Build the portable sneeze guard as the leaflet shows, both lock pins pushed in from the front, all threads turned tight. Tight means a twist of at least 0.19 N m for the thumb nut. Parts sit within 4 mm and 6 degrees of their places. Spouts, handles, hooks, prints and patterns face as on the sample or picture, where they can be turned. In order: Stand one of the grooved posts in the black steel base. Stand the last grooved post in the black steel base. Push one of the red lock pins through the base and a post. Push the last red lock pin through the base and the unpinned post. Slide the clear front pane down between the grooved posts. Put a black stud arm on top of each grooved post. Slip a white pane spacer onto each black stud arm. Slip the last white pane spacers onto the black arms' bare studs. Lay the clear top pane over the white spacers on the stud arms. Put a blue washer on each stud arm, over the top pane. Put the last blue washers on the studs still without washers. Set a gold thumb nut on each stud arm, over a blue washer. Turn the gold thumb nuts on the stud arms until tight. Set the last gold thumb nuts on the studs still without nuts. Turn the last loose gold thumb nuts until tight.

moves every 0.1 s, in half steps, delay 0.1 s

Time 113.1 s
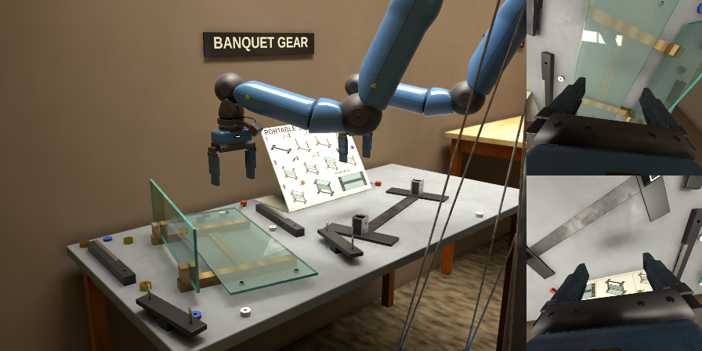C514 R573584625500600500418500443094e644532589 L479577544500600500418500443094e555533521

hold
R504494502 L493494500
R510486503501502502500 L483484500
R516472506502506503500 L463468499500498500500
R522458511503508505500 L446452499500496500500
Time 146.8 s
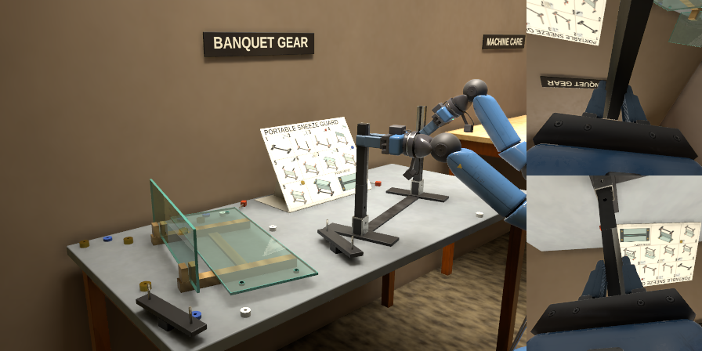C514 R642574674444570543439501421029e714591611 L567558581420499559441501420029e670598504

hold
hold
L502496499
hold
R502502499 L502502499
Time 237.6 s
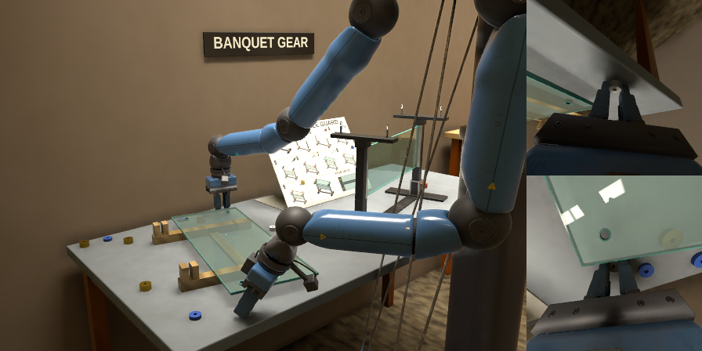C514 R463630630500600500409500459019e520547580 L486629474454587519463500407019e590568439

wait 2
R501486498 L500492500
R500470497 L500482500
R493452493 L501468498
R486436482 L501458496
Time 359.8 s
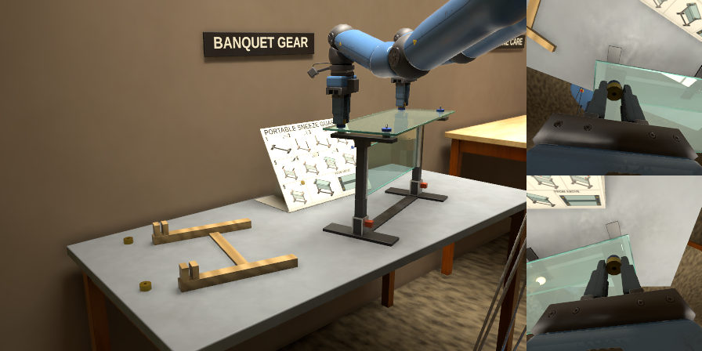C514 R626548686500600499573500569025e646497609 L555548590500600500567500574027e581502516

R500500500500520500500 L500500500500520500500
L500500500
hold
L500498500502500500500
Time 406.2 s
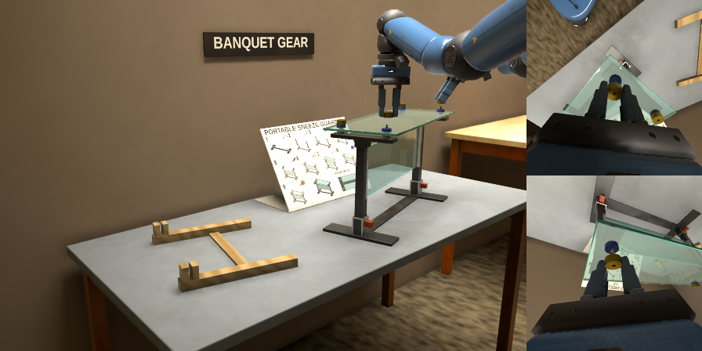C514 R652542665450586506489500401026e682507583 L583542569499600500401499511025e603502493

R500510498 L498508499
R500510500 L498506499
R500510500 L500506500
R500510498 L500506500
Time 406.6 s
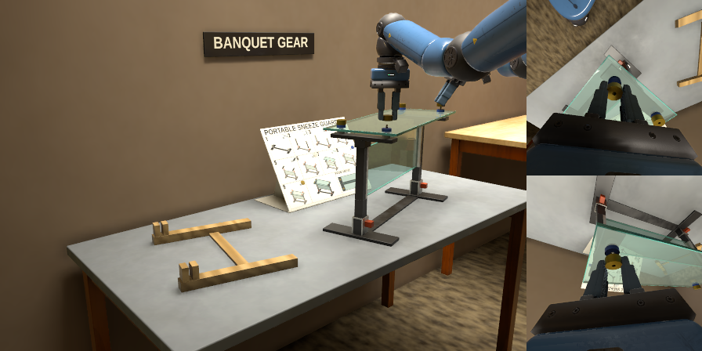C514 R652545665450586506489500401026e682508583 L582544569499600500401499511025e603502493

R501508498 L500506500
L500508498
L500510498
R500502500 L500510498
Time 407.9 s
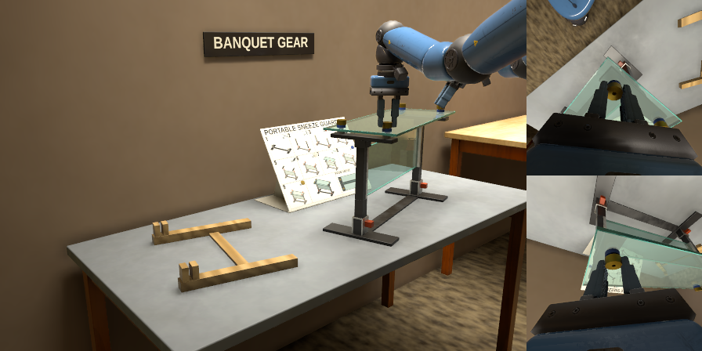C514 R652546665450586506489500401026e682508583 L583548569500600500401500511025e603503492

L500500500500558500500
L500500500500584500500
L500500500500596500500
R500500500 L500500500500598500500
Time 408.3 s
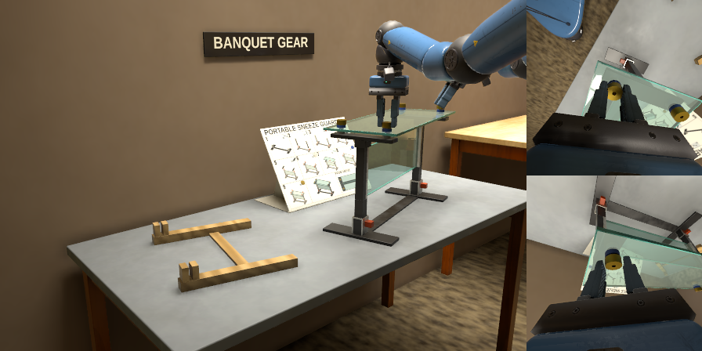C514 R652547665450587505489500401036e682508583 L583548569500600500414500552025e603503492

R502500500499500494500 L500500500500598500500
R502500500499500486500 L500500500500598502500
R502500500498500476500 L500500500500598502500
R502502500496500468500 L500500500500598500500
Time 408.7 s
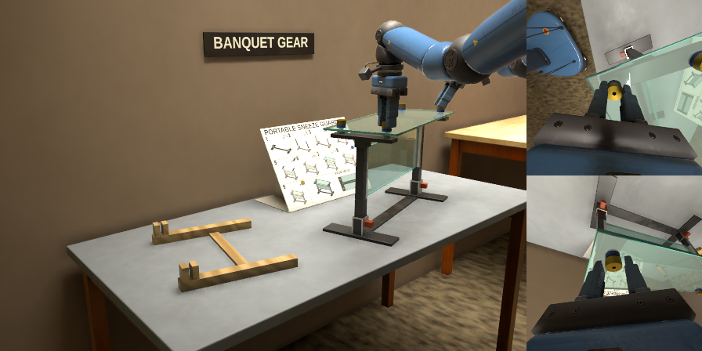C514 R652547665453588505489500401036e681507583 L582548569500600500464500593025e603503492

R502504500496500466500 L498500500498598500500
R504504499496500466500 L498502500500598500500
R506500499496500466500 L500502500500598502500
R504500499496500466500 L502502500500592502511
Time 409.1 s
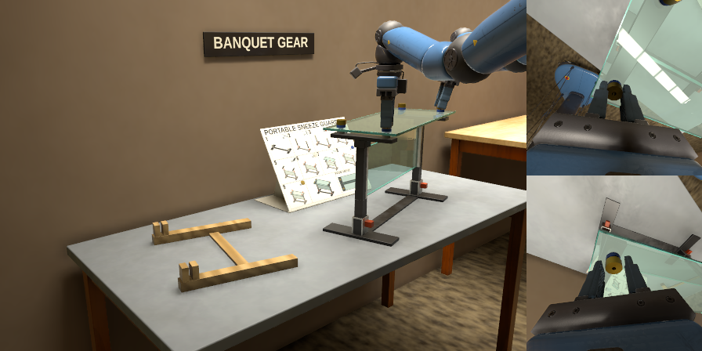C514 R653548665478598502489500401036e674502585 L582548569500600500545500589025e603503492

R502500500497500472500 L500502500500570500500
R502500500500500482500 L498500500498542500500
R502500500500500490500 L500502500500520500500
hold
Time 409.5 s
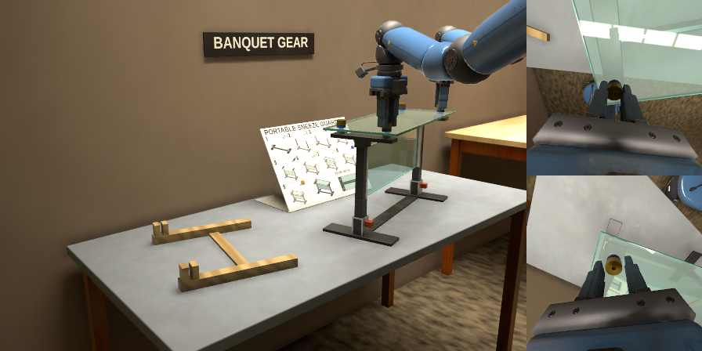C514 R653548664499600500489500401036e668498586 L582548569500600500584500554025e603503493

R500500500
hold
hold
hold
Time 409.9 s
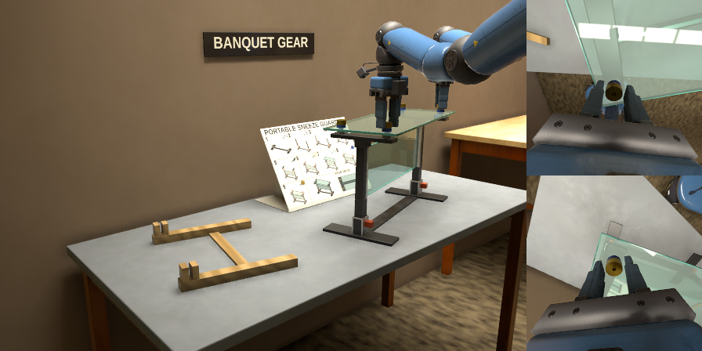C514 R653548665500600500489500401036e668497586 L583549569500600500586500551036e603504492

hold
hold
L500498500
R500500500500494500500 L500498500500476500500
R500500500500482500500 L500498500500432500500
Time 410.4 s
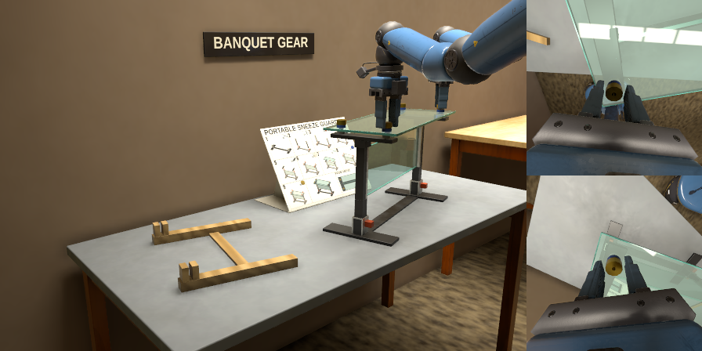C514 R653548665500600500489500401036e668497586 L582548569500600500584500554036e603503492

R500498500500474500500 L500498500500402500500
R500498498500474500500 L500498500500392500500
R501498498500474500500 L500500498500392500500
R502500500500472500500 L500500498500392500500
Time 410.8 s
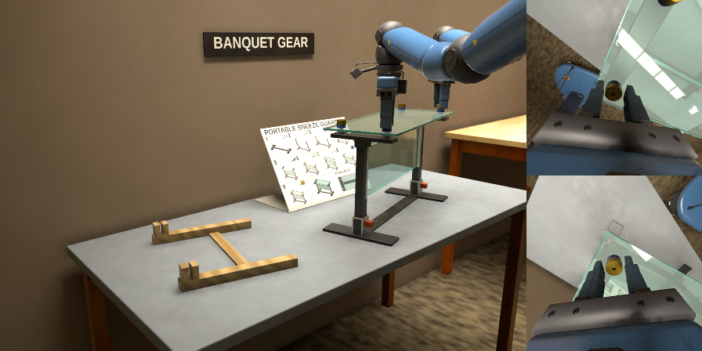C514 R653548664500600500508500400036e668497586 L582548569500600500527500596036e603503492

R500500500500472500500 L500498498500390500500
R500500500500474500500 L502498500500390500500
R500498500500474500500 L502500500500392500500
R500498500500474500500 L500500500500392500500
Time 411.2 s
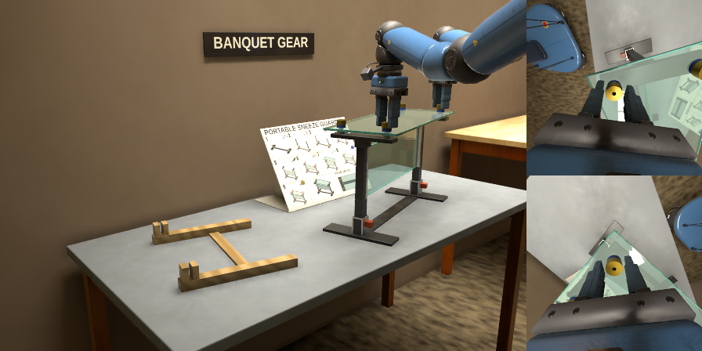C514 R653548665500600500528500404036e668497586 L583548569500600500447500585036e603503492

R500498498500474500500 L500498500500392500500
R500500498500474500500 L500498498500392500500
R500500500500474500500 L500498498500392500500
R500498500500474500500 L500500500500392500500
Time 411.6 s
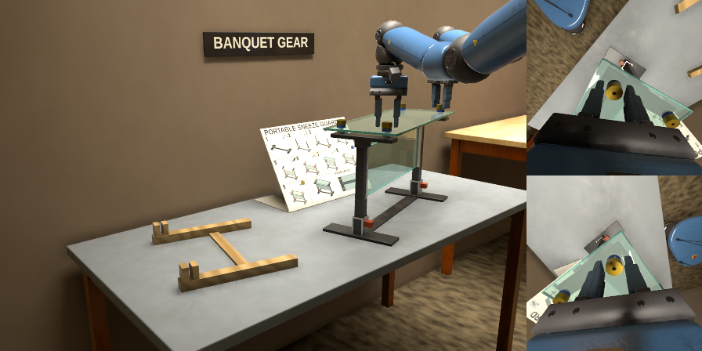C514 R653548665500600500547500412036e668497586 L582548569500600500402500518036e603503493

R500498500500474500500 L500500500502392500500
R502500500500472500500 L502498500502390501500
R501498498500472500500 L500498498500390500500
R500498498500474500500 L500498500500392500500
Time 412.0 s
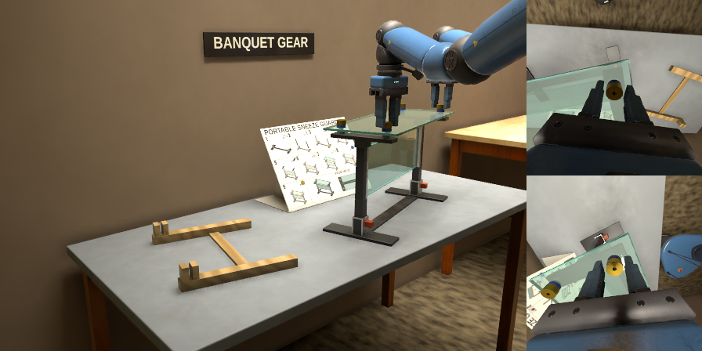C514 R653548665500600500565500424036e668497587 L583548569499600500420500440036e603504492

R500500500500474500500 L500498500500392500500
R500500500500474500500 L502500500502392500500
R500498500500474500500 L500500498502392500500
R500498500500474500500 L500500498500392500500
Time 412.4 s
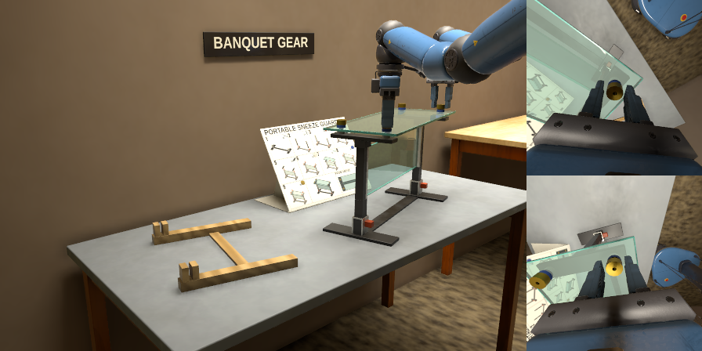C514 R653548665500600500579500438036e668497586 L583548569499600500490500400036e603503492

R500498498500478500485 L500498500500408500485
R500500498500486500500 L500498500500440500500
R500500500500500500500
R502500500500516500500 L500500500500506500500
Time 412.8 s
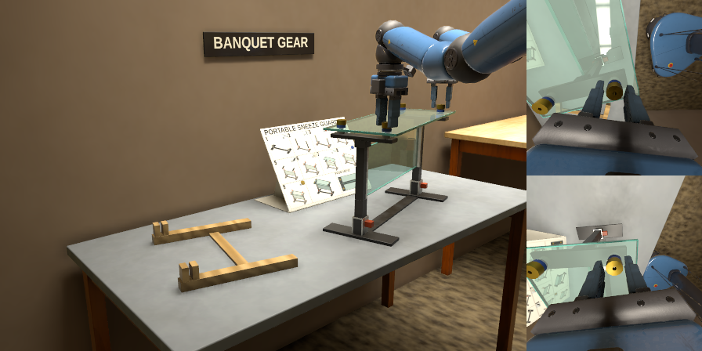C514 R653548664500600500586500450033e668497586 L582548569499600500546500411036e603503493

R500498500500544500500 L500500500500536500500
R500498500500576500500 L502500500500568500500
R500498500502596500494 L502500500500584500500
R500498500502602500500 L500500500500590500493
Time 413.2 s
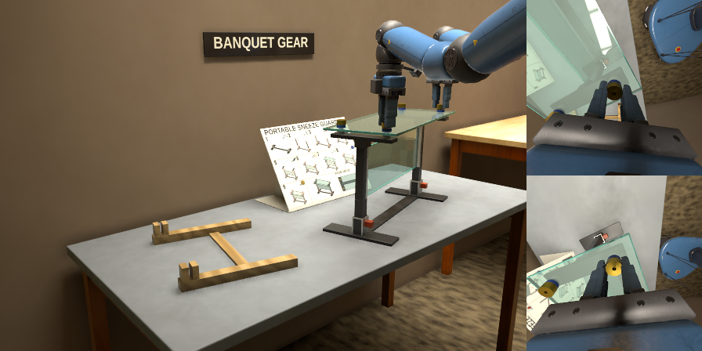C514 R653548665500600499558499418026e668496587 L582548569499600500512500401026e603503493

R500498500500602500500 L500500500500590500504
R500498500500602502500 L500500500500590500500
R500498498502602500500 L500500500500590500500
R500498498502602500500 L500500500500590500500
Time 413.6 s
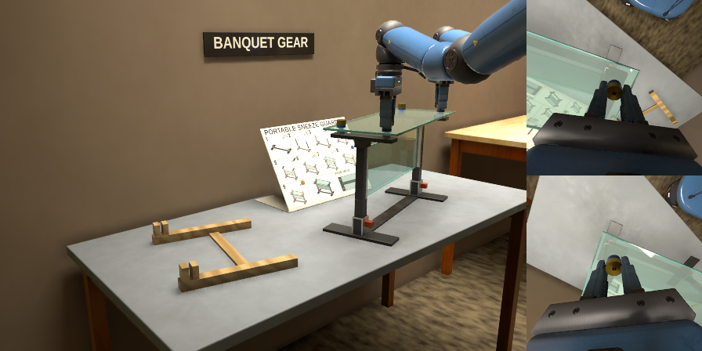C514 R653548665500600499493499400026e668496587 L582548569499600500454500411026e603503492

R500500500500602500500 L502500500500590500500
R500500500500602500500 L502500500498590500500
R500498498500602500500 L500500500498590500500
R500498498500602500500 L500500500500590500500
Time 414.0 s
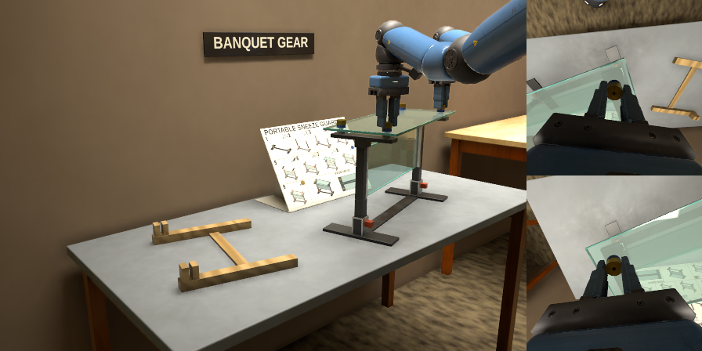C514 R653548665500600500425500434026e668496587 L582548569500600500408500461026e603503492

R500500498500602500500 L500500500500590500500
R500500498500600500500 L500500500500590500500
R500500498500602500500 L500500500500590500500
R500500498500602500500 L502500500500590500500
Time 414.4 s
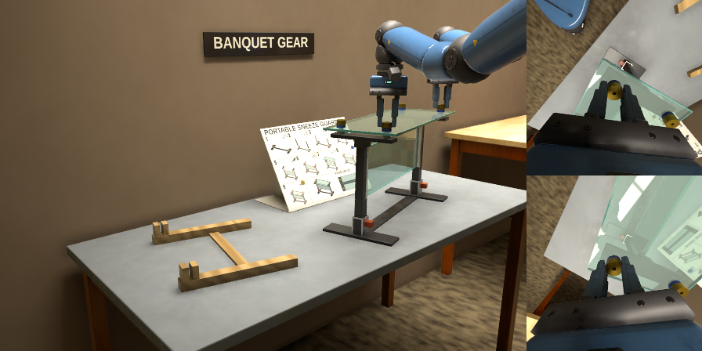C514 R654548665500600500401500514026e668497587 L582548569500600500407500537026e603503492

R500500498500602500500 L502500500500590500500
R500500498500602500500 L500500500500590500500
R500500498500602500500 L500500500500590500500
R500500498500602500500 L500500500500590500500
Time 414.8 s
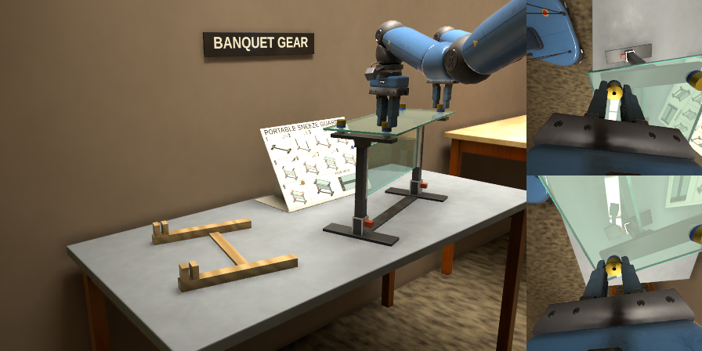C514 R654548665500600500432500574026e668497586 L582548569500600500444500583026e603503492

R498500499500602500500 L500500500500590500500
R498500499500602500500 L500500500500590500500
R498500499500602500500 L500500500500590500500
R500500498500602500500 L500500500500590500500
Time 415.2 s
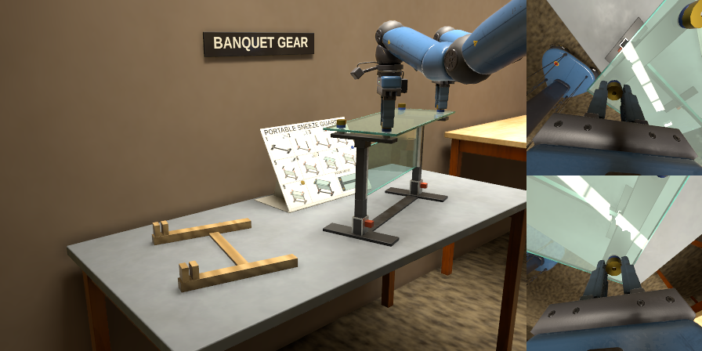C514 R654548665500600500504500600026e668497586 L582548569500600500509500600026e603503492

R500500498500602500500 L500500500499588502500
R500500500500602500500 L500500500499590502500
R498500500500586500510 L500500500500576500510
R498500500500556500500 L500500500500550500500
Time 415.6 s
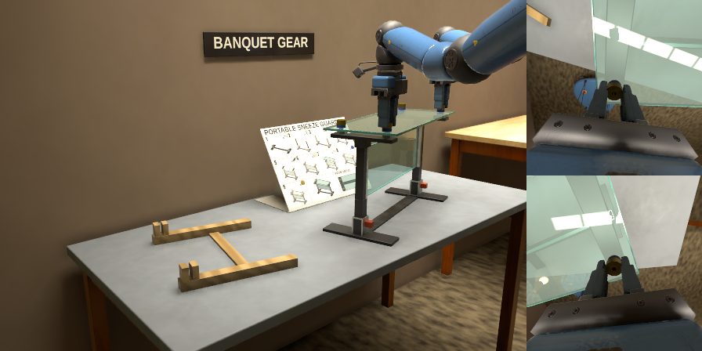C514 R654548665500600500578500562026e668497586 L582548569500600500575500566026e603503492

R500500500500530500500 L500500500500526500500
L500500500500510500500
R500498500500502500500
hold
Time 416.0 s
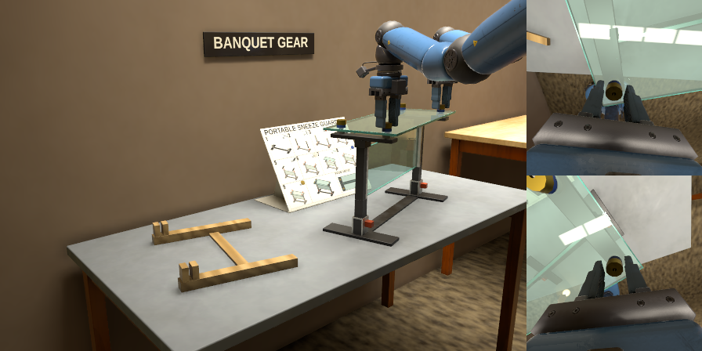C514 R653549665500600500589500545036e668497586 L582548569500600500586500551036e603503492

hold
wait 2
R500500500500456500500 L500500500500462500500
R500500500500412500500 L500500500500422500500
R501500498500396500500 L500498498500408500500
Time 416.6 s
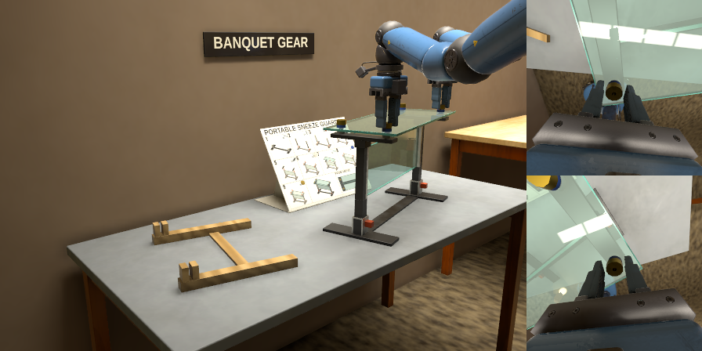C514 R653549665500600500582500557036e668497587 L582548569500600500579500561036e603503492

R501498498500396500500 L500498498500408500500
R500498500500396500500 L502500500500408500500
R500500500500396500500 L502500500500408500500
R500500498500396500500 L500498500500408500500
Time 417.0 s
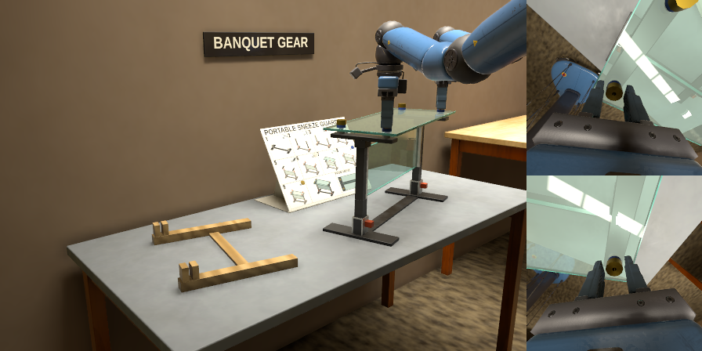C514 R653548665500600500517500598036e668497586 L582548569500600500521500598036e603503492

R500500498500396500500 L500498498500408500500
R500500500500396500500 L500500498500408500500
R500498500500396500500 L500500500500408500500
R502498500500396500500 L500498500500408500500
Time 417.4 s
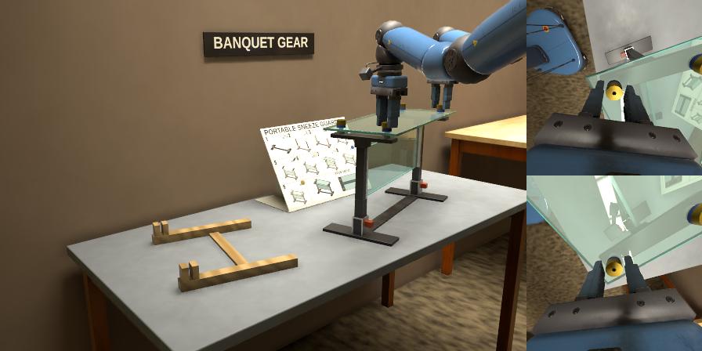C514 R653549665500600500442500581036e668497586 L582548569500600500453500588036e603503492

R502498500500396500500 L500500500500408500500
R500500498500396500500 L500500500500408500500
R500500498500396498500 L500498500500408502500
R500500498500394498500 L501500498500408502500
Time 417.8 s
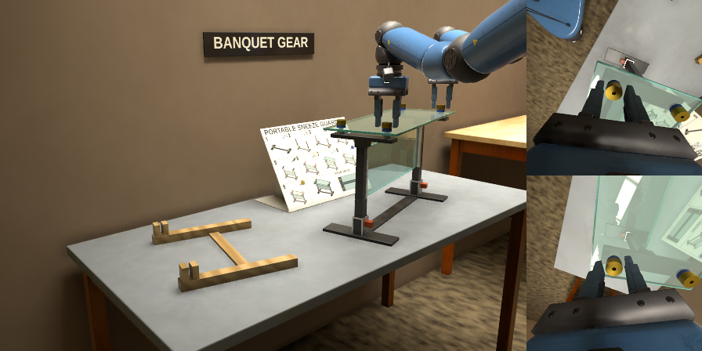C514 R653548665500600500403500525036e668497586 L582548569500600500410500544036e603503493

R500498500500394500500 L501500498502408500500
R500498500500396500500 L500500498502408500500
R502498500500396500500 L500498500500408500500
R500500500500396500500 L500498500500408500500
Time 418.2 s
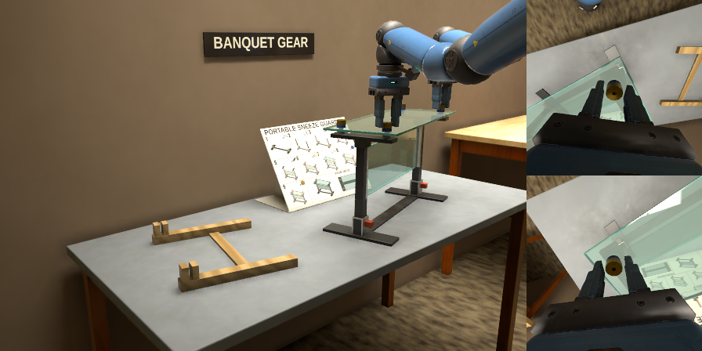C514 R653549665500600500420500440036e668497586 L582548569499600500405499467036e603504492

R500500500500396500500 L500498500502408500500
R500498498500396500500 L500500498502408500500
R500498498500396500500 L500500498500408500500
R500500500500396500500 L500500500500408500500
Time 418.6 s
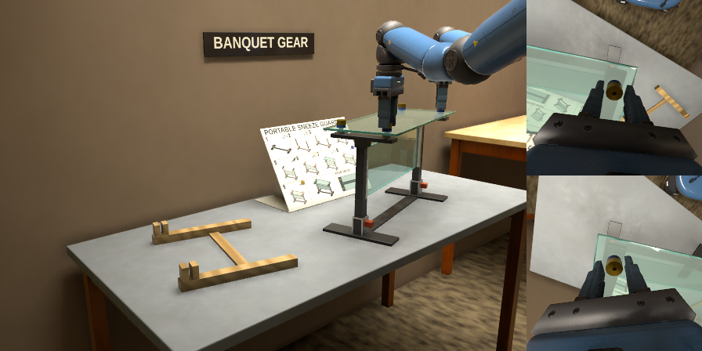C514 R653548665500600500487500401036e668497586 L582548569499600500449500414036e603504492

R500500500500396500500 L500498500500408500500
R502498500500396500500 L500498500502410500500
R502498500500402500485 L500500500502414500485
R500498500502426500500 L502500500500436500500
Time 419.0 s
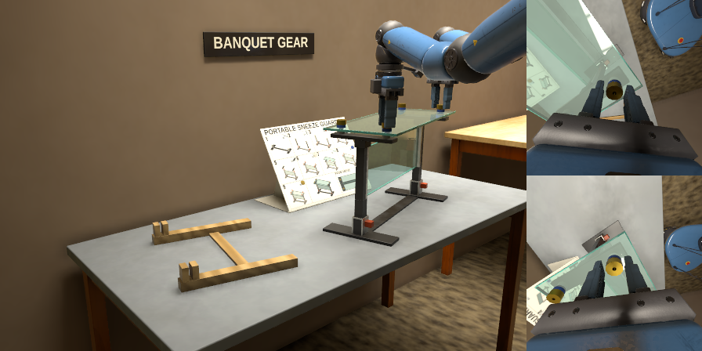C514 R653549665500600499562500422036e668497586 L582548569499600500517500401036e603503492

R500498500502458500500 L500498500500462500500
R500500498500494500500 L500500500500494500500
R500500498500524500500 L500500500500522500500
R500500498500560500500 L500500500500552500500
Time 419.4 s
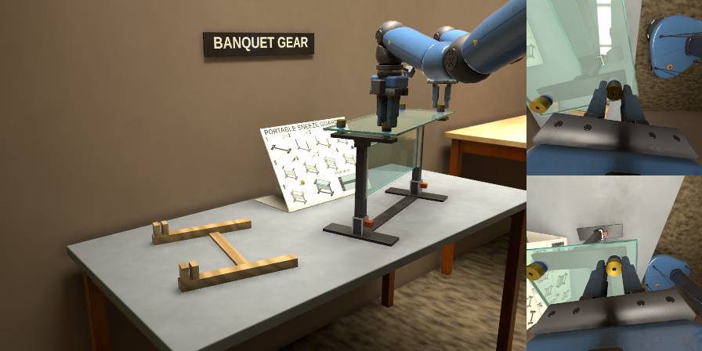C514 R653548665500600500586500448027e668497586 L582548569499600500547500412027e603503493

R500500498500588500500 L500500500500578500492
R500500500500600500493 L500500500500588500500
R500500500500602500504 L500500500500590500500
R500500498500602500500 L500500500500590500500
